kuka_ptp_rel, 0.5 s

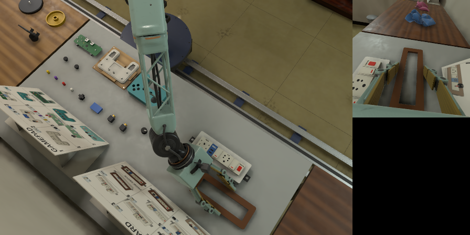R joints 47 75 66 -100 -32 63, 936 -703 31, 70 1 -71, 2 -100 0, 90. Torso joints 228. Base. Camera 925 -902 1124, -26 30 -92, 80 60 -3

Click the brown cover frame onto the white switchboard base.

PTP_REL {A1 -0.06, A2 -6.38, A3 9.85, A4 8.25, A5 0.14, A6 -8.89}
GRIP(81.7)
